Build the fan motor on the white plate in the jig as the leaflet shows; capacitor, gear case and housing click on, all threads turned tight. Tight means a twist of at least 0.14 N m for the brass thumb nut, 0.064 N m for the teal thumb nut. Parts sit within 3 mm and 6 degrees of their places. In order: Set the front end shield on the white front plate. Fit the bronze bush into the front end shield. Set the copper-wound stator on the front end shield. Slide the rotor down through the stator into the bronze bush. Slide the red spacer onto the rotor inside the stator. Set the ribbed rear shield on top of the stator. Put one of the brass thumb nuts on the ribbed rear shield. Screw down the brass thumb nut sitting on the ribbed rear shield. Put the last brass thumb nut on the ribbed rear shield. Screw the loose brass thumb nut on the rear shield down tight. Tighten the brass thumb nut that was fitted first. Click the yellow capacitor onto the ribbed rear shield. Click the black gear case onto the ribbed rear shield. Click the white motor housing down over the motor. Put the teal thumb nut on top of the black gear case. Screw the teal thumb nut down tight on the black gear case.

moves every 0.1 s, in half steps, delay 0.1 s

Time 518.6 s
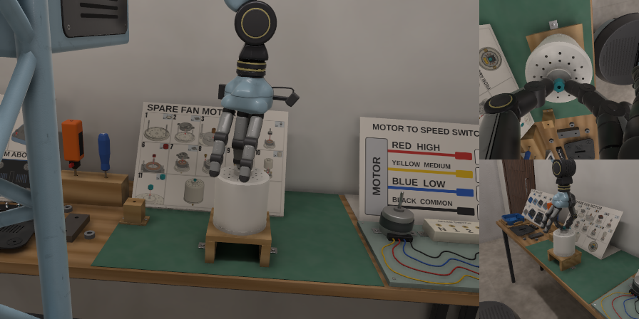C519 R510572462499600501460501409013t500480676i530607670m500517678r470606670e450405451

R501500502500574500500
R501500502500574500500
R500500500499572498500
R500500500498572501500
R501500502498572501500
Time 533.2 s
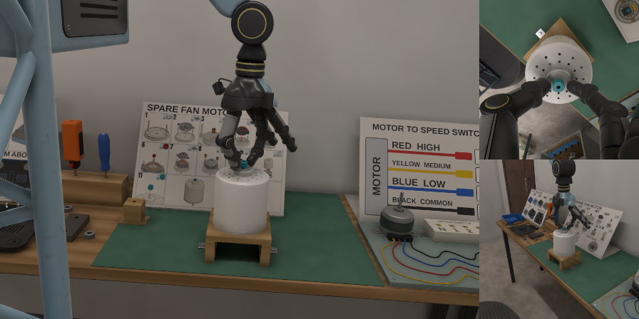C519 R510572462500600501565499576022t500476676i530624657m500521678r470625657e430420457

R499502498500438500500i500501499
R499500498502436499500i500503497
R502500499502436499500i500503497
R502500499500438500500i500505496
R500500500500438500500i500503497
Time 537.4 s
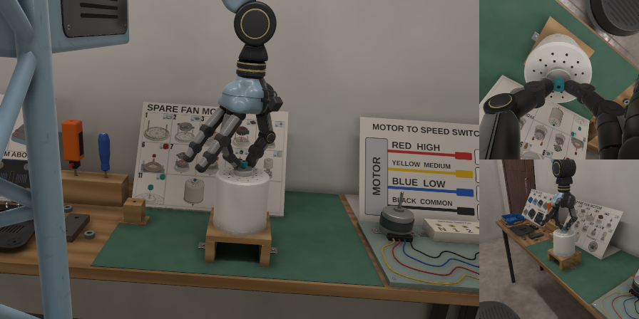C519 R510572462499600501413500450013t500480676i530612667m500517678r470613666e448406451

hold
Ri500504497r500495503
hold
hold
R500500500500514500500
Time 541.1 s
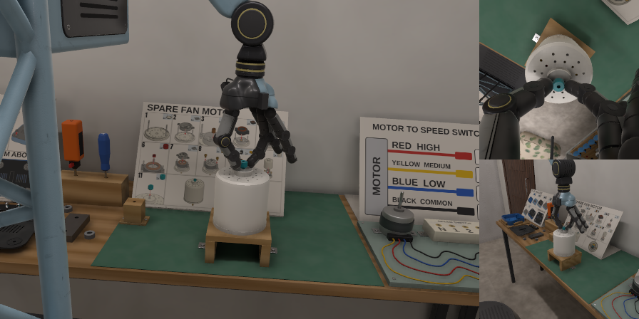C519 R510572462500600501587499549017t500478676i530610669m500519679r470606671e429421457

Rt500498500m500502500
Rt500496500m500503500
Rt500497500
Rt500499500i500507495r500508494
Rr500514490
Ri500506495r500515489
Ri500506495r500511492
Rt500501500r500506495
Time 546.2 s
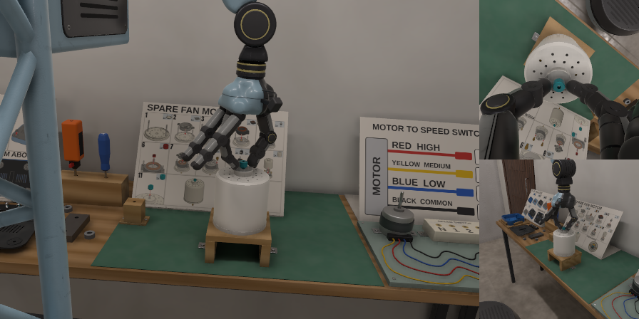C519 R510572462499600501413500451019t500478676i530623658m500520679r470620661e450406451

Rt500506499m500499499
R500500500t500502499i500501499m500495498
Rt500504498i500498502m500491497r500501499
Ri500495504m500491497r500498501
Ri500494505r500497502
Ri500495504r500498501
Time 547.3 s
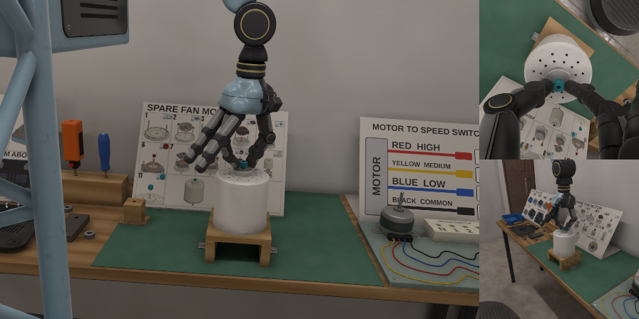C519 R510572462499600501413500451013t500480676i530614666m500517678r470614666e450405451

hold
Ri500497502
Ri500494504r500498501
hold
Ri500496502r500497502
Ri500498501r500496502
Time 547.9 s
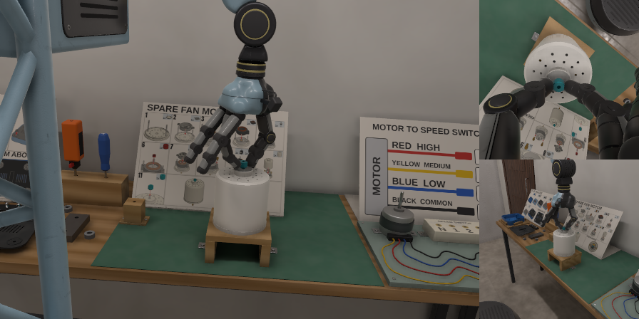C519 R510572462499600501413500451013t500480676i530607670m500517678r470611668e450405451

R500500500500502500500i500498501r500496502
R500500500500524500500
R500500500500554500500r500498501
R500500500500570500500
R500500500500574500500
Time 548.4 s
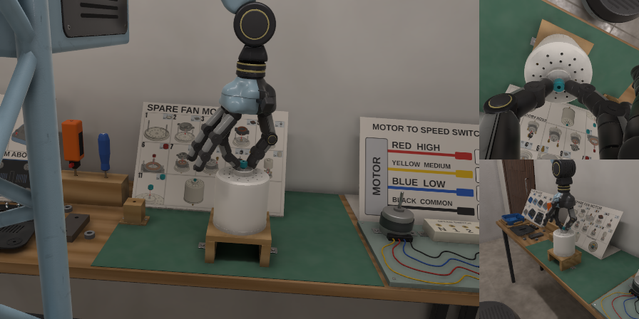C519 R510572462499600502402499481014t500480676i530606671m500517678r470606670e447407452

R502498499500574500500
R502498499498574501500
R500500500498572501500
R500500500500572500500
R502498499500574500500
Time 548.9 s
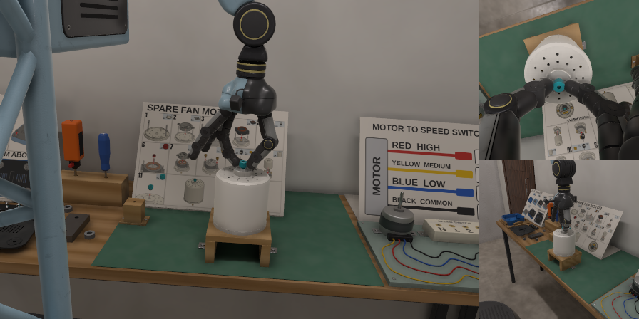C519 R510572462499600502412498547014t500480676i530606671m500517678r470606670e441411454

R500498500500574500500
R500500500500574500500
R500500497500572500500
R502498499500572500500
R502498499500574500500
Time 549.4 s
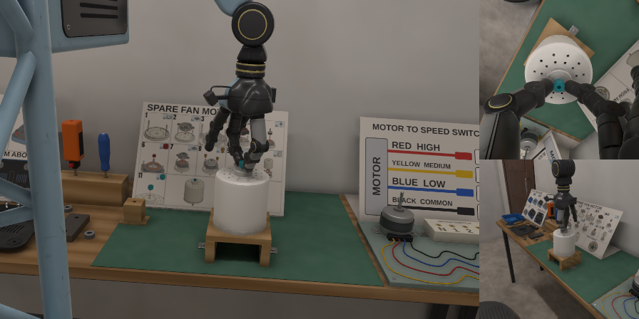C519 R510572462500600502461498592014t500480676i530606671m500517678r470606670e436415455

R500500500498574501500
R500500500498572501500
R500500500500572500500
R500498500500574500500
R500498500500574500500
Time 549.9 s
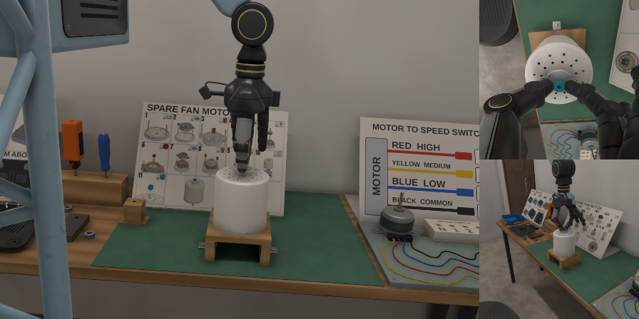C519 R510572462500600502528498596014t500480676i530606671m500517678r470606670e432418456

R500500500500574500500
R500500500500574500500
R500498500500572500500
R500498500500572500500
R500500500500552500500
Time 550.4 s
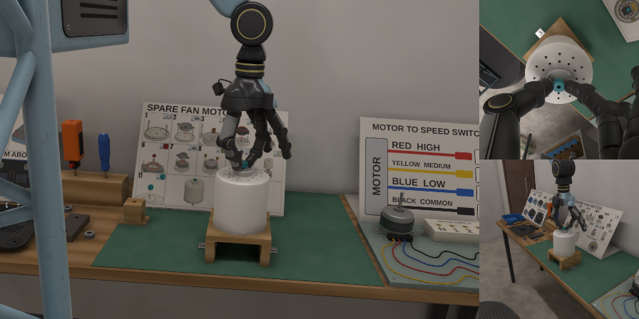C519 R510572462501600501582499557014t500480676i530606671m500517678r470606670e429420457

hold
R502498499500504500500
hold
R500500500
Rt500502499m500497499
Rt500499500m500501500
hold
Rt500499500m500501500
Rt500499500m500501500
Rt500498500m500502500
Rt500497500m500502500
Rt500498500i500503498m500502500r500503498
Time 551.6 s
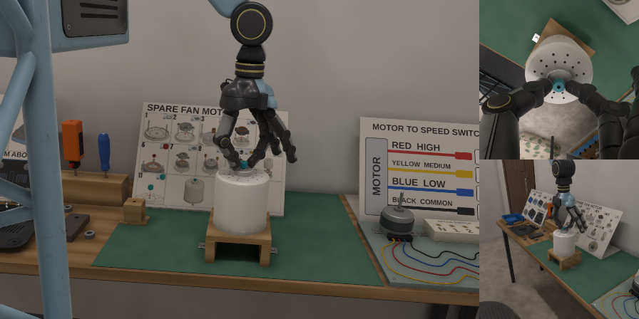C519 R510572462501600501587499549019t500477676i530606671m500520678r470606670e429421457

Rt500499500i500511493r500511493
Ri500514490r500513491
Ri500513490r500512491
Ri500509493r500509493
Ri500506495
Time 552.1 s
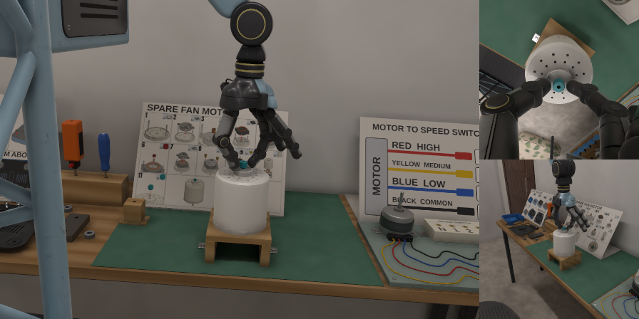C519 R510572462501600501587499549021t500476676i530622660m500521678r470621660e429421457

Rr500503497
Rr500501499
R500500500500482500500i500503497
R500500500500456500500
R500500500500440500500
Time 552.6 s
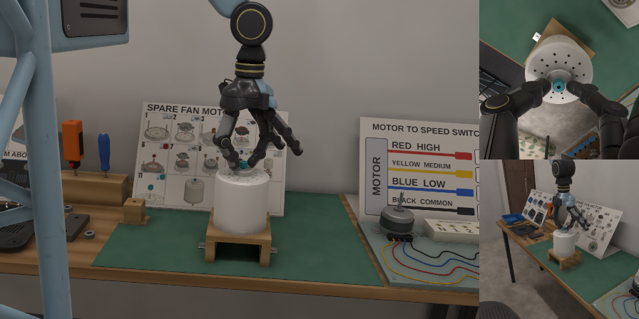C519 R510572462501600501579499561021t500476676i530622660m500521678r470625657e430420457

R499500498500438500500
R499500498500438500500
R499500498500438500500
R500500500500436500500
R500500500500436500500m500501500
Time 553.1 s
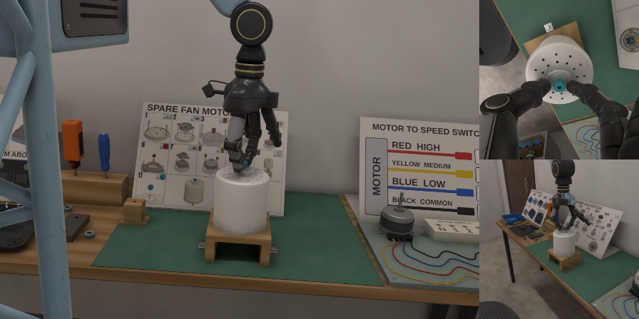C519 R510572462500600502532498595021t500476676i530622659m500521678r470625657e432417456

R500500500502438499500
R500500500502438499500
R502500499500438500500
R500500500500438500500
R500500500500438500500
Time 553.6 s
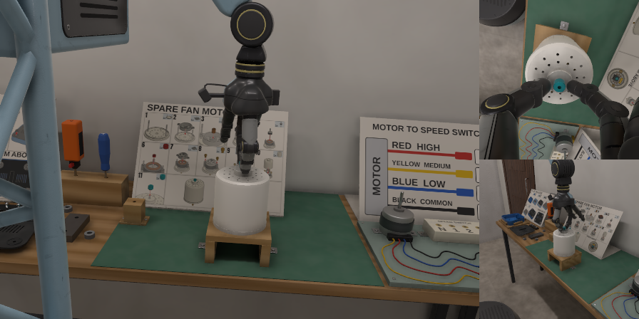C519 R510572462500600503475498597022t500476676i530622659m500521678r470625657e436415455

R500500500500438500500
R500500500500438500500
R500500500500438500500
R500500500500438500500
R500500500500438500500
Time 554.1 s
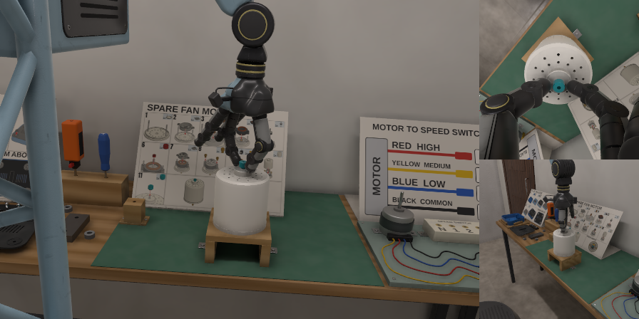C519 R510572462499600502426498567022t500476676i530622659m500521678r470625657e440412454

R500500500500438500500
R500500500500438500500
R500498500502438499500
R500498500502436499500
R500500500500436500500
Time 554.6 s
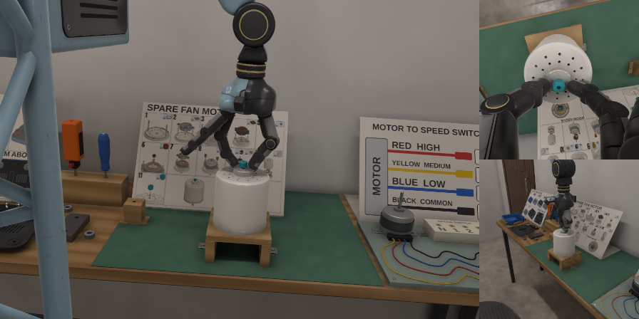C519 R510572462499600502401499515022t500476676i530622659m500521678r470625657e444409453

R500500500500438500500
R500500500500438500500
R500500500500438500500
R500500500500440500500
R500500500500456500500
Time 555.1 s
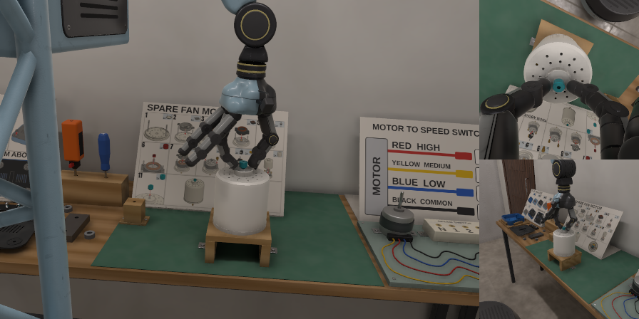C519 R510572462498600501409499459022t500476676i530622659m500521678r470625657e449406451

hold
hold
hold
R502500499
hold
hold
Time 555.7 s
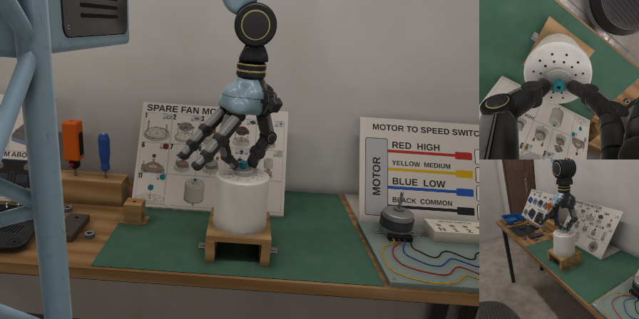C519 R510572462498600501413499451022t500476676i530622659m500521678r470625657e450406451

hold
Rt500503500i500503497m500498500
Rt500506500m500495500
hold
Rt500506500i500503497m500500499
R500500500t500503498i500503497m500496498r500499501
Rt500504498i500499500m500493498r500493506
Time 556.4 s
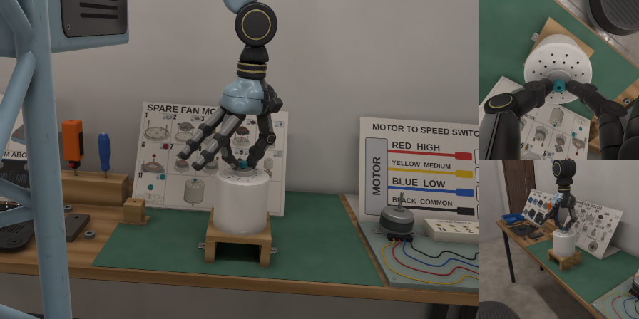C519 R510572462498600501413499452017t500480677i530621660m500521678r470625657e450406451

Ri500497502m500493498
Ri500497503m500494498r500492506
Ri500499501r500492506
Rr500492506
Ri500499501m500495499r500492505
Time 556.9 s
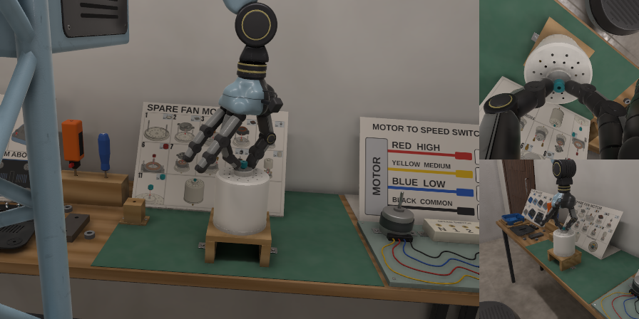C519 R510572462498600501413499451014t500480676i530615665m500517677r470614665e450406451

hold
Rr500496502
hold
Rr500498501
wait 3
R500500500500508500500
R500500500500532500500
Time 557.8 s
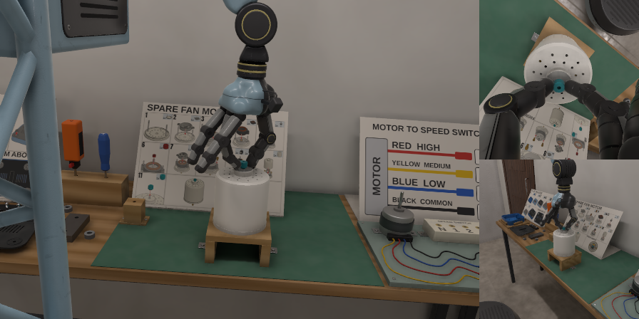C519 R510572462498600501412499452014t500480676i530614666m500517678r470606670e450406451

R499500498500554500500
R499500498500564500500
R500500500500564500500
R500500500500564500500
R500500500500564500500
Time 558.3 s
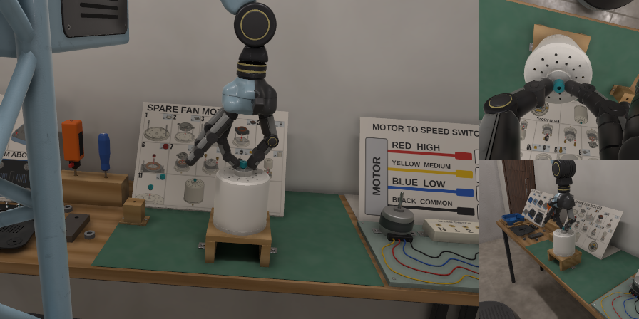C519 R510572462498600502400498500014t500480676i530614666m500517678r470605670e445409453

R500500500500564500500
R499500498500564500500
R499500498500566500500
R500500500500566500500
R500500500498564501500
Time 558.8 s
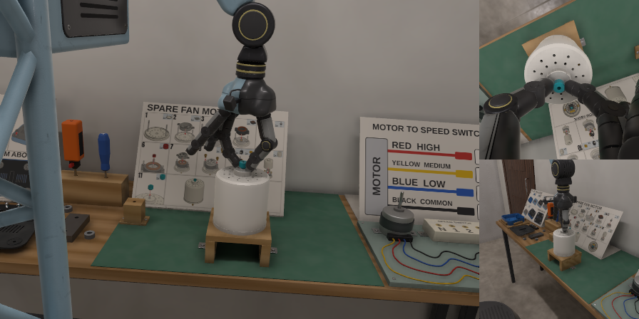C519 R510572462499600503418498557014t500480676i530614666m500517678r470605670e440412454

R500500500498556501500
R500500500500532500500
hold
hold
R500500500500500500500t500503499m500497499
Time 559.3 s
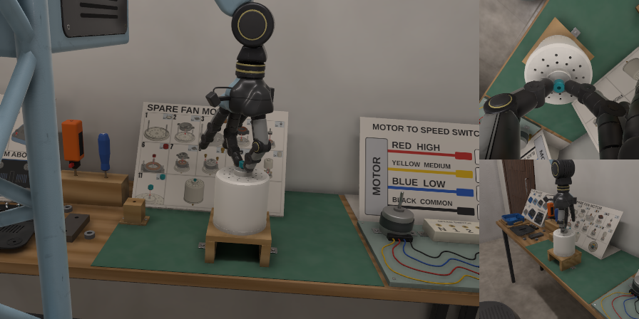C519 R510572462499600503440497580014t500480676i530614666m500517678r470605670e438413455

Rt500501500m500499500
Rt500499500m500501500
hold
Rt500499500m500501500
Rt500499500m500501500
Rt500497500m500503500
Rm500503500
hold
Rm500501500
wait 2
Rt500498500m500502500
Ri500505496m500503500r500509494
Ri500507494r500514491
Ri500507494r500515490
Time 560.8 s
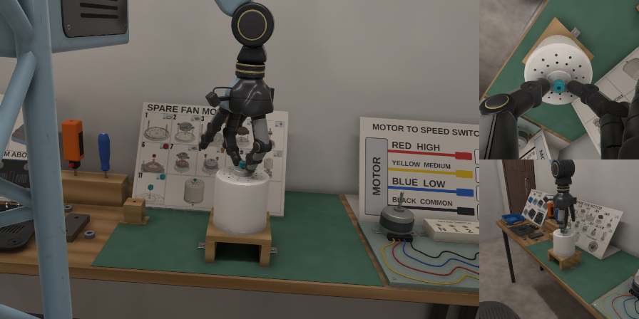C519 R510572462499600503440498580025t500475676i530617664m500523678r470610668e438413455

Rt500499499i500506495r500510493
Ri500504496r500506495
hold
Ri500501499
Ri500503497r500502498
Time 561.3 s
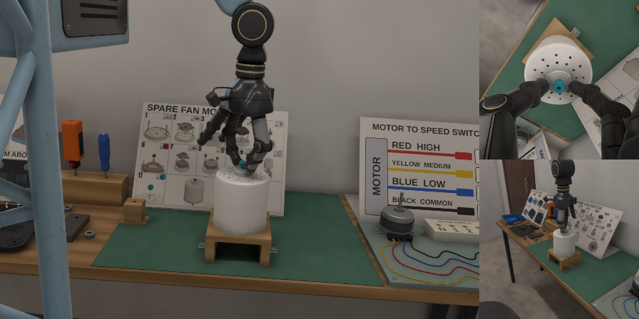C519 R510572462499600503440498580027t500474676i530620661m500524678r470623659e438413455

Ri500503497r500503497
Ri500505496
R500498500
R500496500496500498500i500505496
R500496503494500499500i500504497
Ri500502498
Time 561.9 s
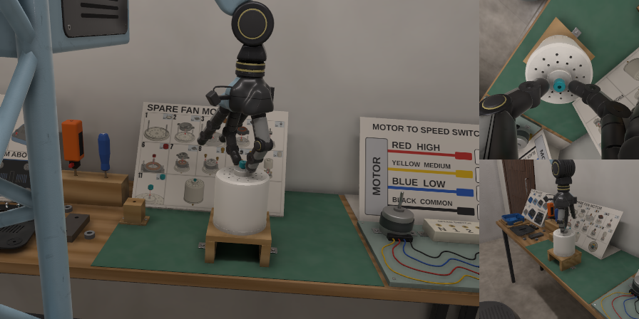C519 R510572462500600501440499580027t500473676i530624657m500524678r470622659e437414455

hold
hold
Ri500502498
hold
hold
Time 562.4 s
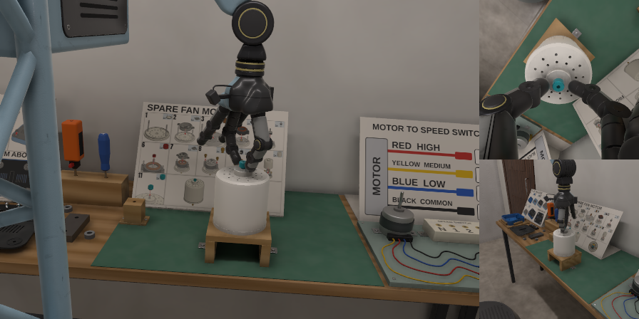C519 R510572462500600500440500580027t500473676i530623659m500524678r470622659e436414455

Ri500502498r500503497
Rt500504500m500496500
hold
Rt500504500m500496500r500503497
Rt500504500m500496500
Rt500504500m500496500
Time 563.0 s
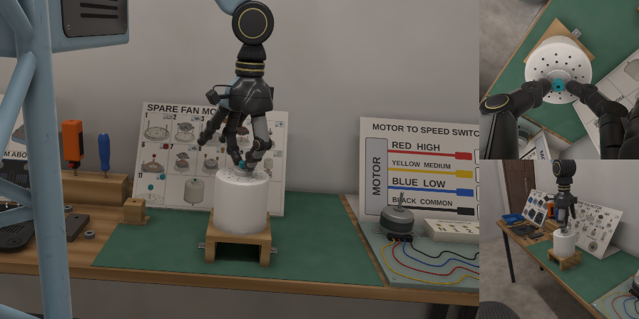C519 R510572462500600500440500580018t500478676i530622659m500519678r470621660e436414455

Rt500504500m500496500
Rt500499500m500496500
Rt500501499i500502498m500498499
Rt500504499i500499501m500495498r500500499
Ri500496503r500497502
Ri500495504m500495498r500496503
Ri500495504r500498501
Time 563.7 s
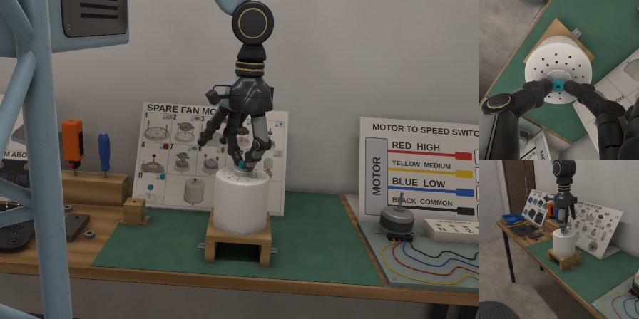C519 R510572462500600500440500580014t500479676i530619662m500517678r470615665e436414455

Ri500494505r500501499
Rr500502498
Ri500498502
hold
hold
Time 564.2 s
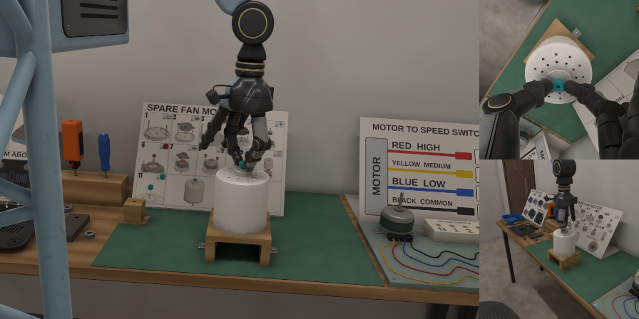C519 R510572462500600500440500580014t500479676i530613667m500516678r470609670e436414455

hold
R500500500500504500500
R500500500499516498500
R500500500499526498500
R500500500500530500500
R500500500500532500500
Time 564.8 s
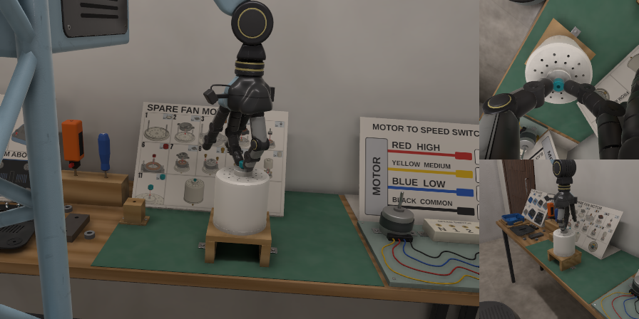C519 R510572462500600500451501587014t500479676i530611668m500517678r470608670e435415456

R500500500500532500500
R500500500500530500500
R500500500500530500500
R500500500500532500500
R499500498502532499500
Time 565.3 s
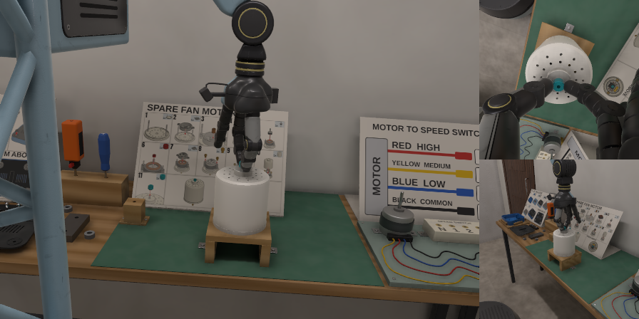C519 R510572462500600500478500598014t500479676i530611668m500517678r470608670e433417456

R499500498502532499500
R500500500500530500500
R500500500500530500500
R500500500500532500500
R500500500500532500500
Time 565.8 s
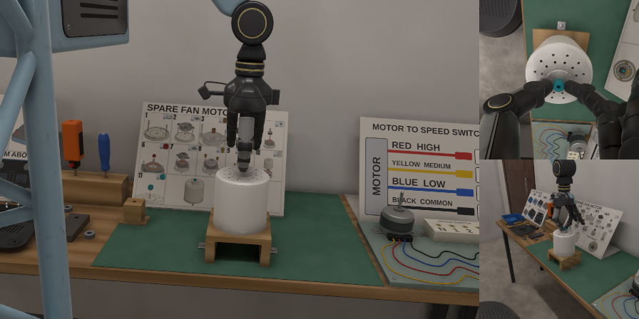C519 R510572462500600500507500600014t500480676i530611668m500517678r470608670e431418457

R500500500500530500500
R500500500500530500500
R499500498500532500500
R500500500500528500500
R500500500500516500500
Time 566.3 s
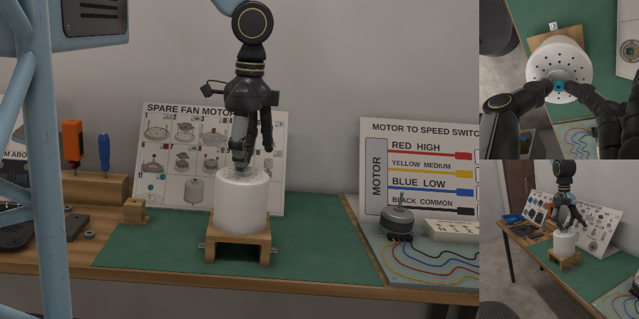C519 R510572462500600500533500594014t500480676i530611668m500517678r470608670e430419457

hold
hold
R500500500500506500500
R499500498500530500500
R499500498500552500500
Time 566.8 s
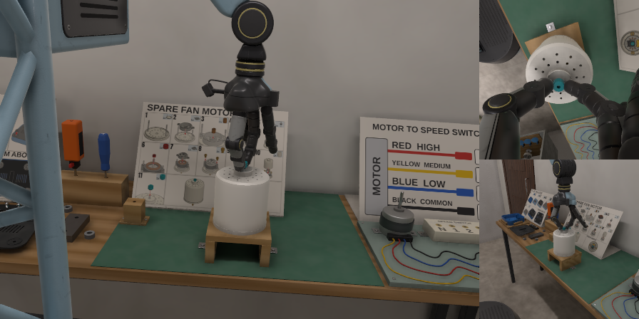C519 R510572462500600500544500590014t500480676i530611668m500517678r470608670e430420457

R500500500500562500500
R500500500499564498500
R500500500499564498500
R500500500502554499500
R500500500502532499500
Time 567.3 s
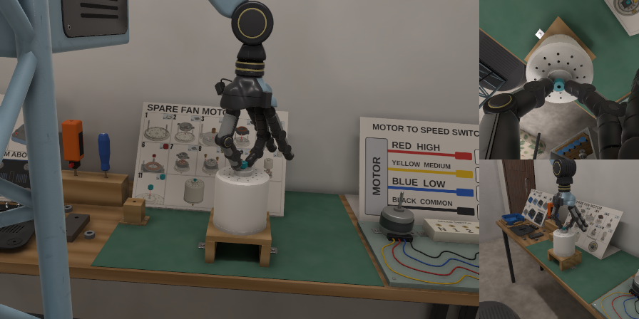C519 R510572462500600499585500552014t500480676i530611668m500517678r470608670e427423458

R500500500500510500500
hold
hold
R500500500500500500500t500502499m500496499r500504498
Rt500501500i500501500m500499500r500501499
